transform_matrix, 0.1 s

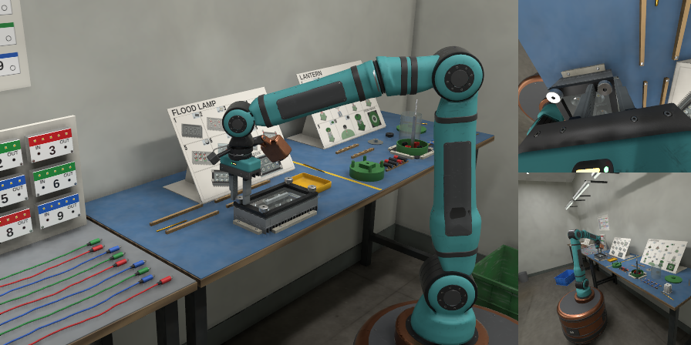R 536 341 73, 0 0 -100, 100 1 0, 35. Base. Camera -512 1446 730, 62 -70 -36, -75 -66 1
matrix: -0.007 1.000 0.002 0.536 1.000 0.007 -0.004 0.341 -0.004 0.002 -1.000 0.073; gripper: 0.035
base: 0.000 0.000 0.000

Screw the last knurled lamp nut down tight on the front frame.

matrix: -0.007 1.000 0.002 0.536 1.000 0.007 -0.004 0.342 -0.004 0.002 -1.000 0.082; gripper: 0.060
